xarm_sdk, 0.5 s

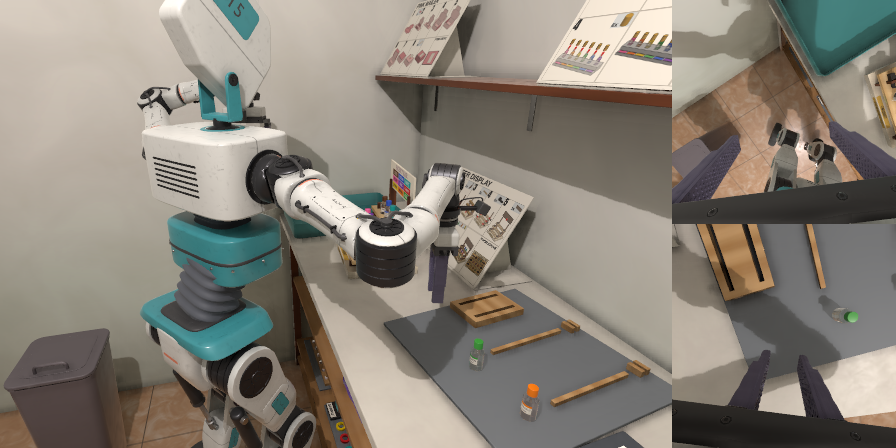R 240 -481 931, 0 1 -100, -80 -59 -1, 40. L 351 266 1116, 0 0 -100, 51 -86 0, 128. Base. Camera -528 -824 1407, 72 59 -36, 63 -78 -1
right.set_servo_cartesian([240.1, -481.4, 930.6, -179.5, 0.1, -53.5])
right.set_gripper_position(263)
left.set_servo_cartesian([350.9, 265.8, 1115.9, 179.9, -0.1, 30.4])
left.set_gripper_position(850)
base.move(0.0, 0.0, 0.0)

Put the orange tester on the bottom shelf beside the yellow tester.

right.set_servo_cartesian([189.0, -598.5, 921.0, -179.9, 0.0, -56.3])
left.set_servo_cartesian([350.9, 265.9, 1116.0, 179.9, -0.1, 30.4])
